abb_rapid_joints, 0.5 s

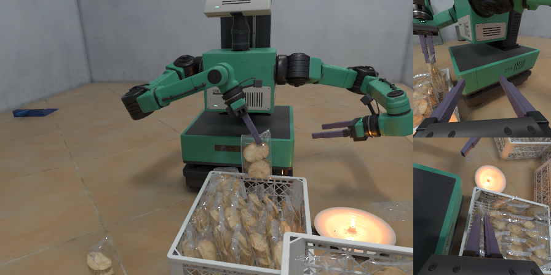R joints 70 30 -67 124 -104 80 -8, 287 86 268, 11 50 -86, 98 8 17, 6. L joints -66 60 62 116 147 -115 83, 170 282 261, -41 -87 -29, -91 42 4, 80. Torso joints 25. Camera 1188 156 622, -90 -24 -36, -24 97 -5
T_ROB_R: MoveAbsJ [69.9,29.7,-67.3,124.1,-104.2,79.7,-8.4], vmax, fine, tool0;
T_ROB_R: g_MoveTo 6.3;
T_ROB_L: MoveAbsJ [-65.8,59.5,62.1,116.1,147.4,-115.2,83.4], vmax, fine, tool0;
T_ROB_L: g_MoveTo 80.0;
Set_torso [25.4];

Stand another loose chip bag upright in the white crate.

T_ROB_R: MoveAbsJ [62.5,32.6,-74.3,122.1,-113.3,71.5,-13.0], vmax, fine, tool0;
T_ROB_R: g_MoveTo 7.0;
